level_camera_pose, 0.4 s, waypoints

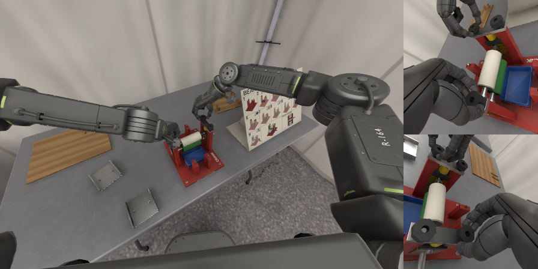R 5 400 432, 1 100 0, -100 1 -2, 23, tips 12 20 104, 20 55 106, 5 56 105, -8 34 55, -18 33 50. L -102 402 300, 0 100 -2, -24 -2 -97, 17, tips 14 -24 104, 20 -53 105, 4 -55 104, -9 -34 53, -18 -33 48. Base. Camera 1330, 0 77 64, 100 0 0
R501600358501600500400501498023t500500500i500500500m500500500r500500500l500500500 L475601325500600498476498403017t500500500i500500500m500500500r500500500l500500500 B500500500

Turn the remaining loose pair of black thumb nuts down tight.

R501600358500600500415500552003t503530488i498487495m499485494r500500496l501500497 L474600325499600500410499456002t501475491i498514495m500513495r500500497l500500497
